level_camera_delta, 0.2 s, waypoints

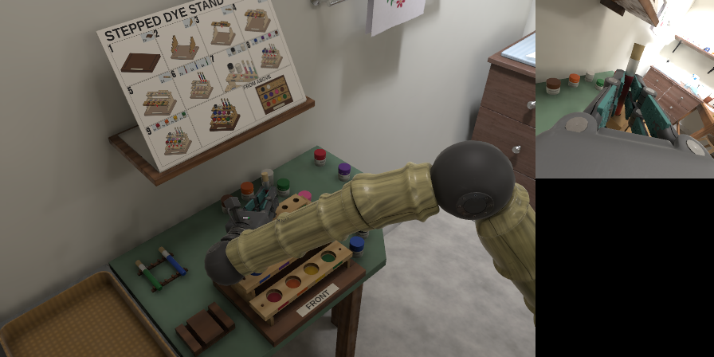R -33 767 864, 35 11 93, 93 -18 -32, 13. Base. Camera 976, -3 63 77, 100 4 0

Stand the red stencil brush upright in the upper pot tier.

R499501501503500502487 B500500500
